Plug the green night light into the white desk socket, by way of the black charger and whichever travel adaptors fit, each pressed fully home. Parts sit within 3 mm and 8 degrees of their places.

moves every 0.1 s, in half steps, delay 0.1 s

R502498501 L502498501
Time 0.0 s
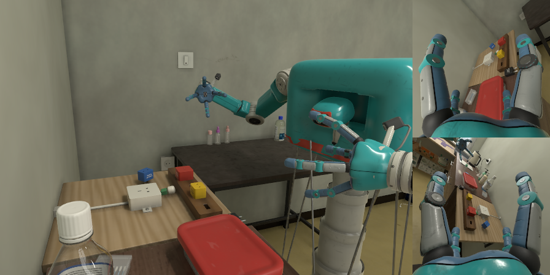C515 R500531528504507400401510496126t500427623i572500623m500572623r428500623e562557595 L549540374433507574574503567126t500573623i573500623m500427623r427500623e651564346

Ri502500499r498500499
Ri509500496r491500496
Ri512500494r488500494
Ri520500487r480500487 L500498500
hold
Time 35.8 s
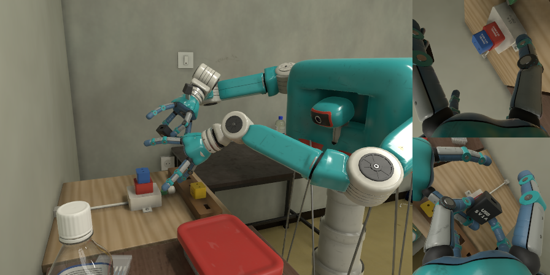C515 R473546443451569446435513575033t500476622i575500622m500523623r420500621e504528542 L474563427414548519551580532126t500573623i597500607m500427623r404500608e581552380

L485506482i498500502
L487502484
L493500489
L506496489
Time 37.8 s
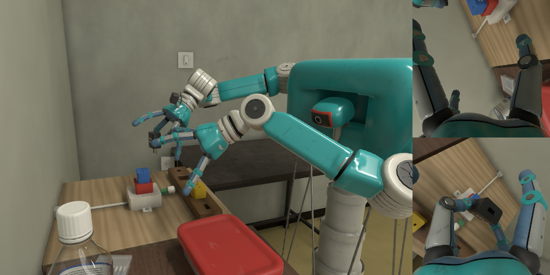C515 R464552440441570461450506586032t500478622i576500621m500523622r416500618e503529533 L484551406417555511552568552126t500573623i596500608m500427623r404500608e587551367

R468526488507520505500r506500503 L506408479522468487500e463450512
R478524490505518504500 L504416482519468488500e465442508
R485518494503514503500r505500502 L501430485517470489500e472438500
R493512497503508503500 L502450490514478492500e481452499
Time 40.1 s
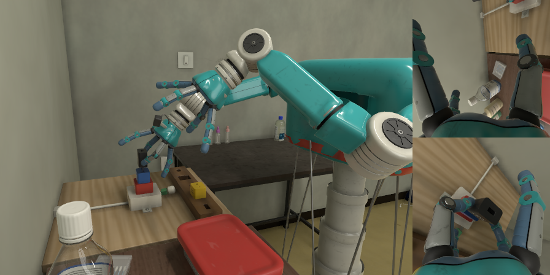C515 R457563437434572478467498594032t500478622i575500622m500523622r424500621e504532520 L485528399424565496537548579126t500573623i596500608m500427623r404500608e577533369

R502506501501500498500
R502508501
R500510500
R500514500
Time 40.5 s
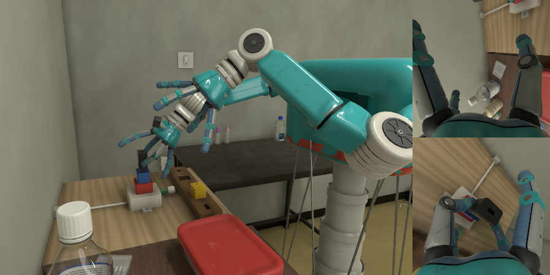C515 R457564437435573478466498594032t500478622i575500622m500523622r424500621e504532520 L485528399424564496537548579126t500573623i596500608m500427623r404500608e577533369

R502514501
R501512503
R501514503
R501518503
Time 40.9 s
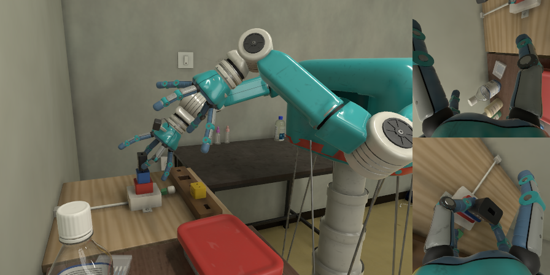C515 R457566437435572478466498594031t500478622i575500622m500523622r424500621e505533520 L485528399424564496537548579126t500573623i596500608m500427623r404500608e577533369

R501522503
R501524503
R501528503
R499528502
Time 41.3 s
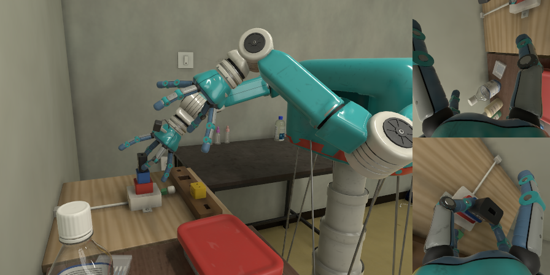C515 R457567437434572478466498594031t500478622i575500622m500523622r424500621e505534520 L485528399424564496537548579126t500573623i596500608m500427623r404500608e577533369

R501528503
R501532503
R498500499501500498500
R499498502
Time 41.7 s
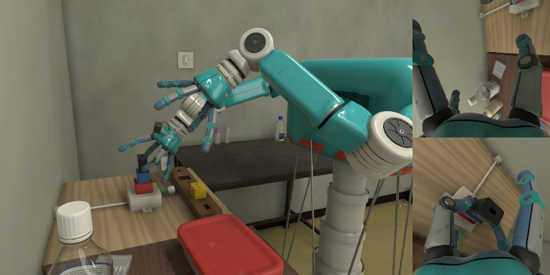C515 R457568437434571477466499594031t500478621i575500622m500523622r424500621e505534520 L485528400424564496537548579126t500573623i596500608m500427623r404500608e577533369

hold
hold
hold
hold
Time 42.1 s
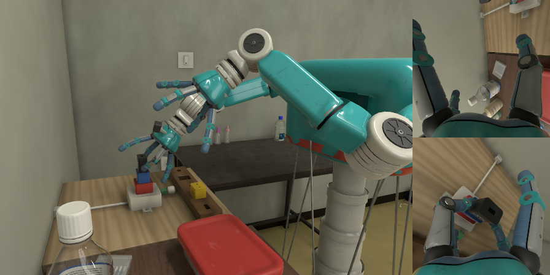C515 R457567437434572477466499594031t500478622i575500622m500523622r424500621e505534520 L485528399424565496537548579126t500573623i596500608m500427623r404500608e577533369

R501498503503500497500
R501494503
R501494503
R501494503
hold
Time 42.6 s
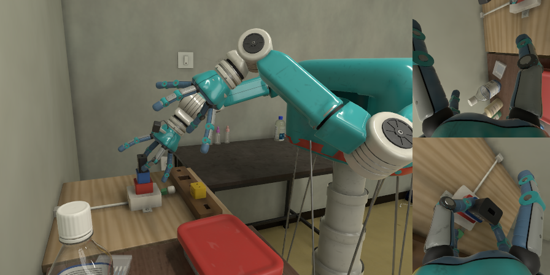C515 R457567437435573478466498594033t500476622i575500622m500523623r424500621e504533520 L485528399424565496537548579126t500573623i596500608m500427623r404500608e577533369

hold
Rt500512495m500482492
Rt500499500m500499500
Rt500499500m500501500
Rt500498500m500502500
Rt500498500m500503500
Rt500494500i506500497m500507500r494500497
Rt500493500i513500493m500507500r489500494
Rt500495500i516500490r485500491
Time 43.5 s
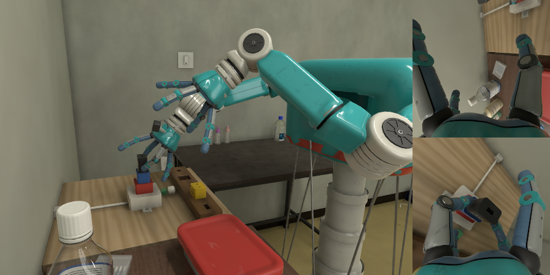C515 R457567437435573478466498594041t500473623i576500622m500527623r423500621e504533520 L485528399424565496537548579126t500573623i596500608m500427623r404500608e577533369

Ri513500492r487500492
Ri509500493r491500493
Ri506500495r495500496
R502500501t500500501r497500497
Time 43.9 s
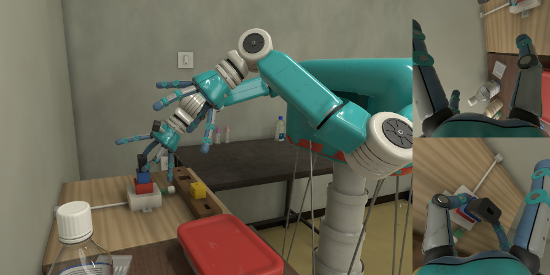C515 R457567437435573479466498594051t500468623i593500611m500532623r407500611e504533520 L485528399424565496537548579126t500573623i596500608m500427623r404500608e577533369

hold
R504498501
R506488502
R509476503
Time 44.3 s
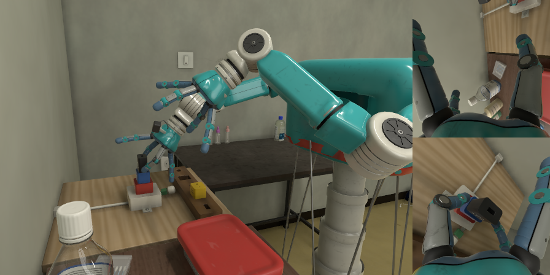C515 R457567437435573478466498594051t500468623i596500609m500532623r404500609e505533520 L485528399424565496537548579126t500573623i596500608m500427623r404500608e577533369

R515462506
R519454505
R518454504494506498500t500503499m500498500
R515456506490514492500t500510497i498500502m500487497r502500502
